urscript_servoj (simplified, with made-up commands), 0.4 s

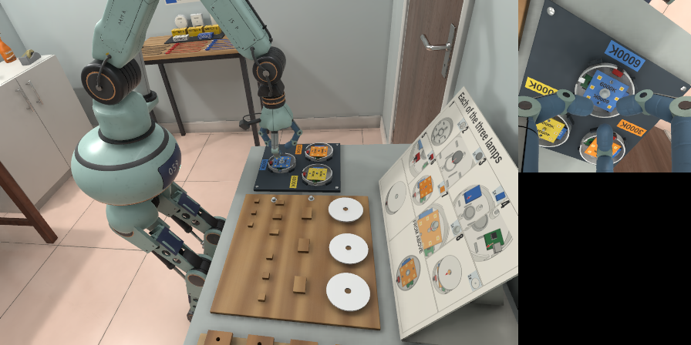R joints 0 26 117 0 29 -90, 412 2 61, 0 0 -100, -1 100 0, 28, tips 0 -22 132, 19 11 132, -19 11 132. Torso joints 264. Base. Camera 596 -784 617, -25 75 -61, 97 20 -14
servoj([-0.0052, 0.4484, 2.0434, -0.0025, 0.5036, -1.5716])
rq_move(205)
set_thumb([0.000, -0.022, 0.132])
set_index([0.019, 0.011, 0.132])
set_middle([-0.019, 0.011, 0.132])
set_torso([0.264])
set_base([0.000, 0.000, 0.0000])

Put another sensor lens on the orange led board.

servoj([0.0165, 0.4137, 2.0180, 0.0045, 0.5650, -1.5293])
rq_move(221)
set_thumb([0.000, -0.017, 0.132])
set_index([0.015, 0.009, 0.132])
set_middle([-0.015, 0.009, 0.132])
